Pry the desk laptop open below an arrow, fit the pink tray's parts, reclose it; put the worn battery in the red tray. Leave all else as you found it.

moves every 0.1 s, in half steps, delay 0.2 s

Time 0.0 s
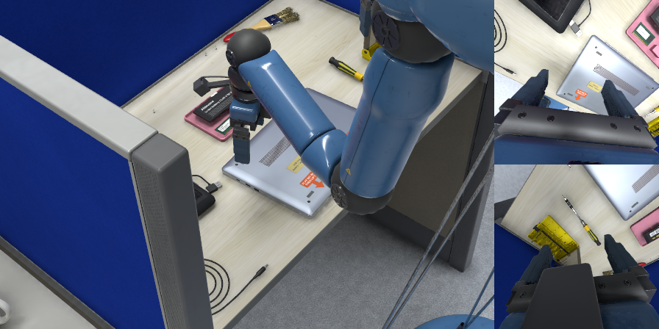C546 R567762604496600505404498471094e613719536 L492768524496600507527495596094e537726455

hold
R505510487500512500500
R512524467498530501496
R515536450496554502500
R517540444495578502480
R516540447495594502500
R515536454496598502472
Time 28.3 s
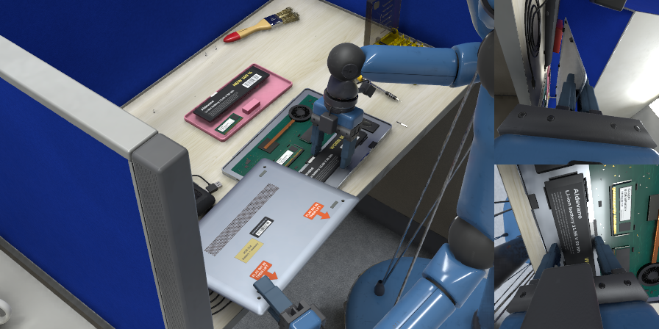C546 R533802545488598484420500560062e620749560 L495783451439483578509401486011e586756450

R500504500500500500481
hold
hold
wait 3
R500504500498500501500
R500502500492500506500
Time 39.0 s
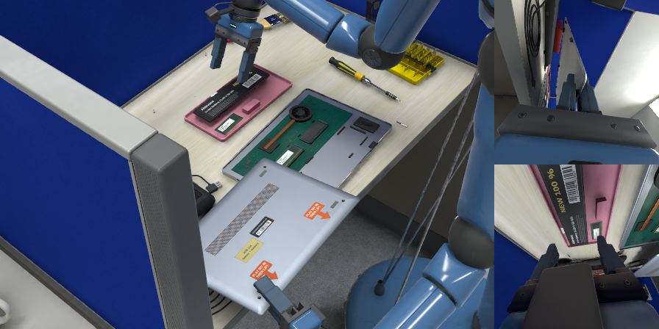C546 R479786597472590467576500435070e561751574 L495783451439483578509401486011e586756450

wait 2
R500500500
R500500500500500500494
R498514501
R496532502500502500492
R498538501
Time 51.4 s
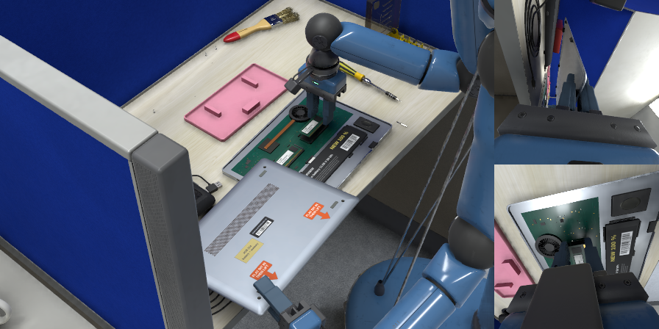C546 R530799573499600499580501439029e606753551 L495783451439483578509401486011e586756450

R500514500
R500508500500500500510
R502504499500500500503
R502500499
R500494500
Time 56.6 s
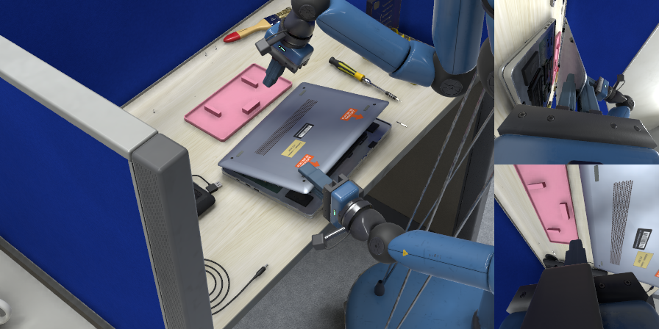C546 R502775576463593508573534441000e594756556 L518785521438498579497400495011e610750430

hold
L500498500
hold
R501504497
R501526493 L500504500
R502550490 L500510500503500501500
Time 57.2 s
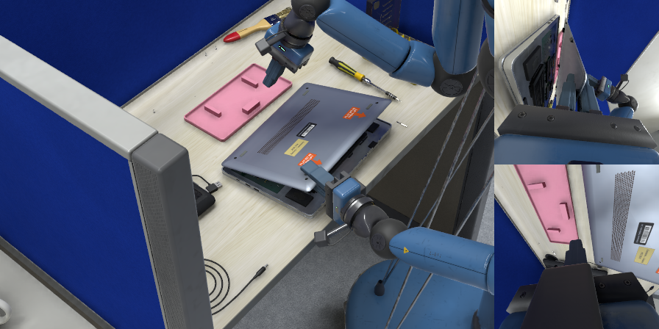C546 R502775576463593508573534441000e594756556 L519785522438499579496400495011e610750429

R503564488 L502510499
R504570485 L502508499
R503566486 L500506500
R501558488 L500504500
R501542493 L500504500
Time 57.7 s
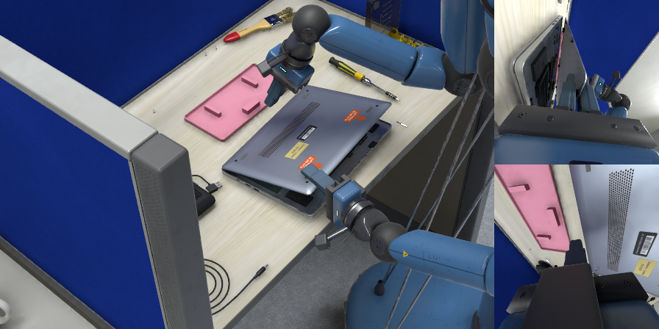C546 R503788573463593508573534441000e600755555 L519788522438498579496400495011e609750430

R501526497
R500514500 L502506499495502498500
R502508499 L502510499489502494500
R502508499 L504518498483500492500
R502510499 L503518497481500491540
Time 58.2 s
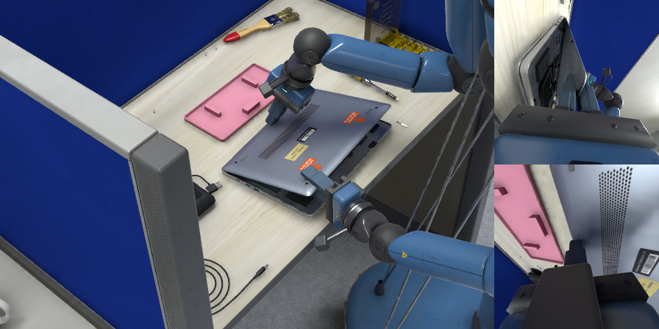C546 R503798571463593508573534441000e603754555 L519789522439499579496400496011e609751430

L501512497486500493540
R502508499 L502506499
hold
L501500502497500499500
hold
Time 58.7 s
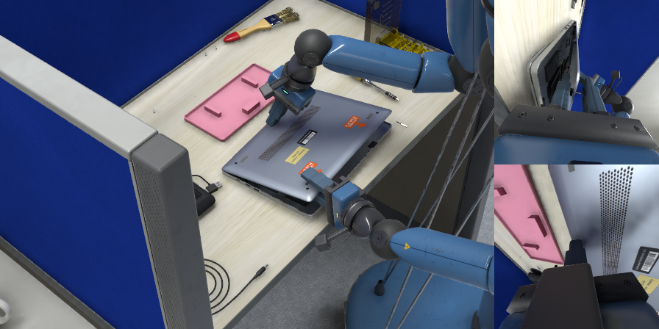C546 R503799571463592509573535441000e603754555 L520792521439511579491401506032e610750429

L502498499
L510498487
L519500474
R502506499 L524500470
L526498469
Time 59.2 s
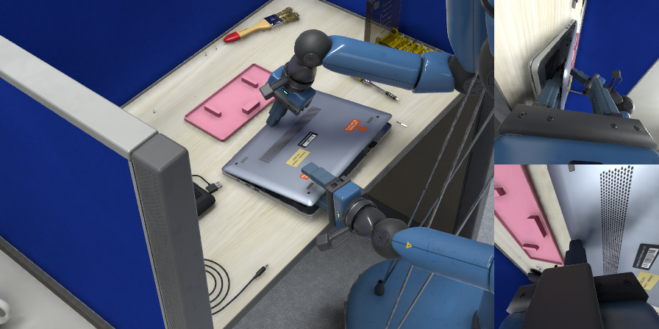C546 R503799571463592508573535441000e603754555 L521792520439512579491401508052e611749428

R500506500 L527496466
R500508500 L531494462
L535488456
L533482455
L521488473
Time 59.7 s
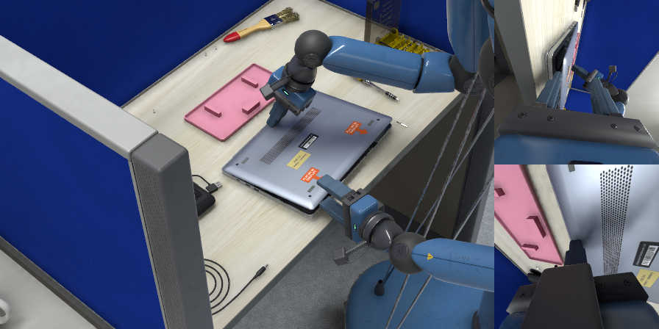C546 R503799571463592508573535441000e604754555 L528791511439512578490401508052e621745425

L506496493
hold
hold
hold
hold
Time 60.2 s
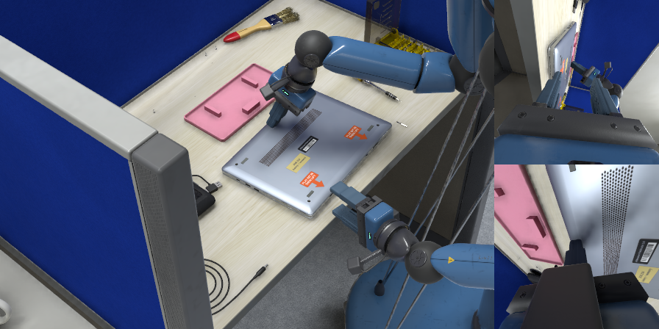C546 R503800571463592508573535441000e604754555 L533789505439512578491401508052e630741427

R509486492
R521468478
R537474455
R555492437
R562502432
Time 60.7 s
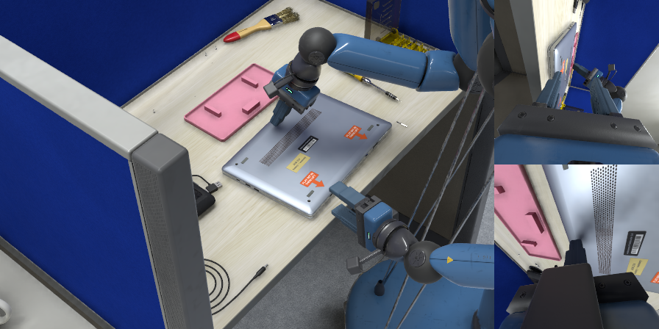C546 R506796568463593508573534441000e606754555 L533789505439512578490401508052e630741427

R555504441
R532514464
R511526484
R502530495
R502526499
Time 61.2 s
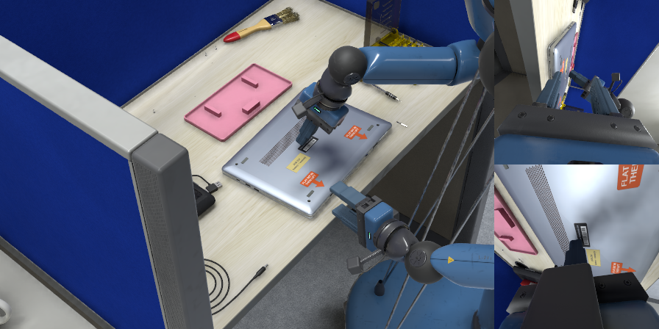C546 R519798553463592509573535441000e618750564 L533789505439512578491401508052e630741427

R503528501
R503536501
R503538501
hold
hold
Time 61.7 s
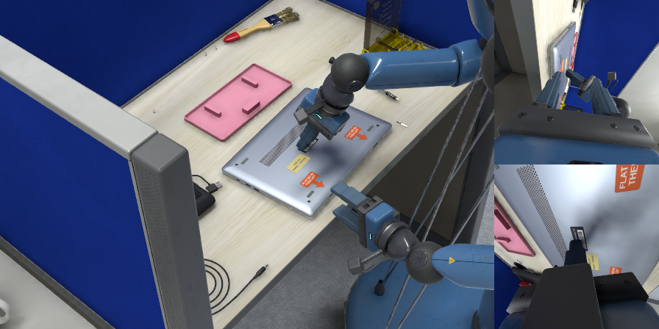C546 R519800553461592509572537441000e619749565 L533789504439511578491401507052e630741427

R500504500
R499470503496500495521
R491426510
R488396523497500499540
R487396549500500500540
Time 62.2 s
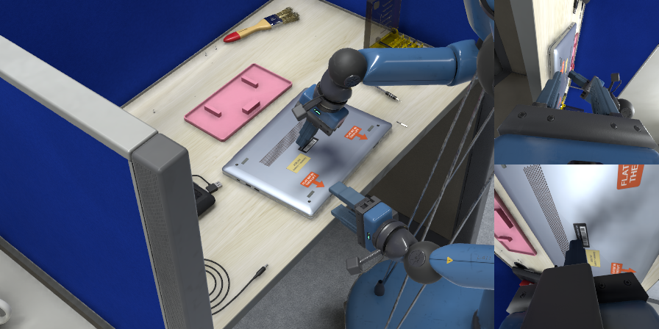C546 R518795554463593509573535441000e619750565 L532789505439512578490401508052e630741427

R483408571500500500540
R492428567500500500540
R502446549502500499526
R503470527
hold
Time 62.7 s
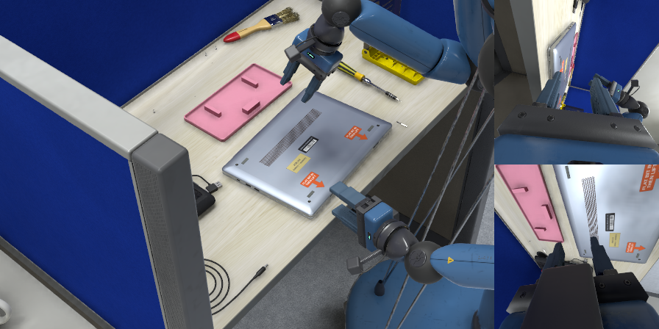C546 R516771568463593508573534441055e609753555 L533789505439512578490401508052e630741427

R503500501
hold
hold
hold
hold
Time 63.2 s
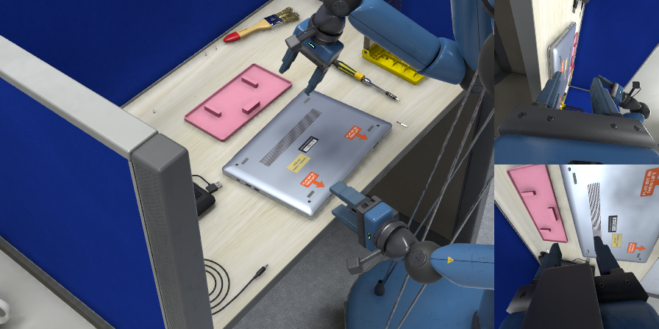C546 R517768570463593508573534441059e607753554 L533789505439512578491401508052e630741427

hold
hold
hold
hold
hold
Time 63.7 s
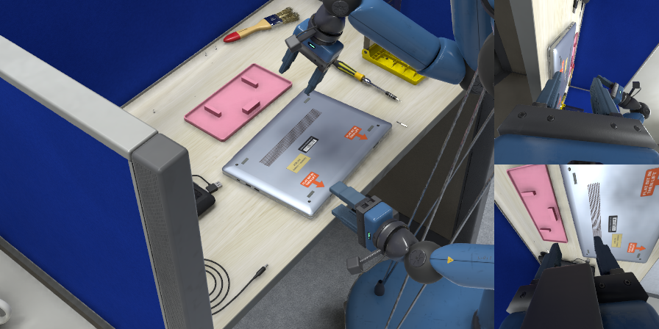C546 R516768570463593508573534441059e607753554 L533789505439512578491401508052e630741427

hold
hold
hold
hold
hold
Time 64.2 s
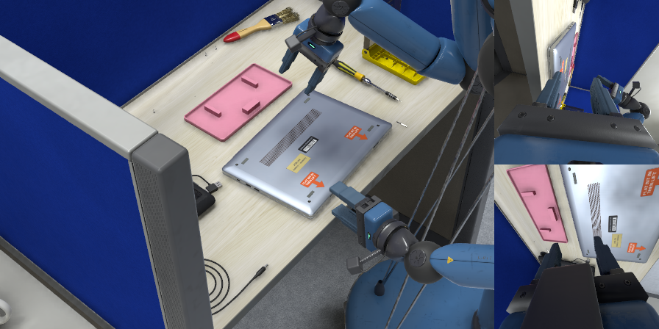C546 R516769570463593508573534441059e607753554 L533789505439512578491401508052e630741427

done
